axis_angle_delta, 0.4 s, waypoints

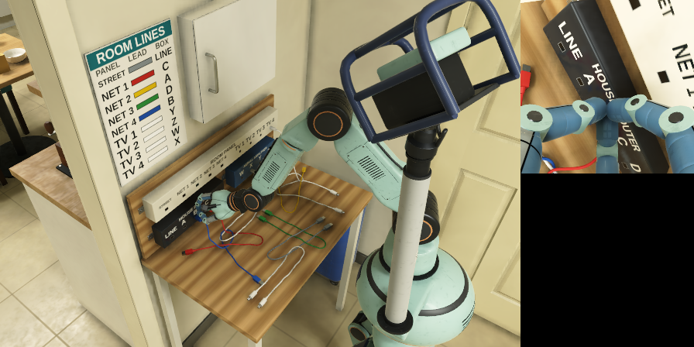R 586 215 185, 81 17 -56, 44 -81 38, 1, tips 0 -9 144, 7 4 143, -7 4 143. Base. Camera -186 913 1200, 46 -61 -64, -80 -60 -1

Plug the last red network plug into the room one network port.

position: 0.2 0.4 -5.0; rotation: -0.05 0.18 0.98 17.4; gripper: 0.2; thumb: 0.0 -0.2 0.2; index: 0.3 0.1 0.2; middle: -0.3 0.1 0.2
base: -0.1 0.0 0.0
